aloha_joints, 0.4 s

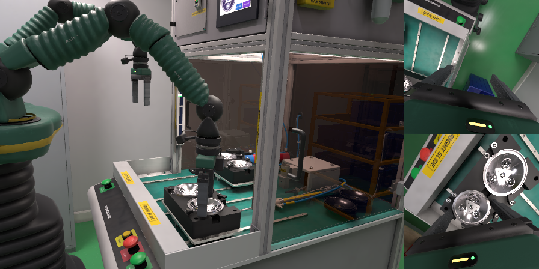R joints 24 55 -10 87 13 40 5, 487 -455 101, 0 0 -100, 71 70 0, 110. L joints -2 35 3 76 -2 68 6, 572 158 316, 0 0 -100, 0 100 0, 110. Torso joints 789. Base. Camera 25 -1056 460, 58 79 -21, 81 -59 3
[-0.040, 0.619, 0.054, 1.334, -0.034, 1.189, 0.097, 1.00, 0.426, 0.954, -0.175, 1.511, 0.230, 0.697, 0.084, 1.00, 0.789, 0.000, 0.000, 0.000]

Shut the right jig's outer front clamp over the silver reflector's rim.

[-0.040, 0.619, 0.054, 1.333, -0.034, 1.189, 0.097, 1.00, 0.412, 0.889, -0.209, 1.555, 0.252, 0.725, 0.165, 0.64, 0.789, 0.000, 0.000, 0.000]
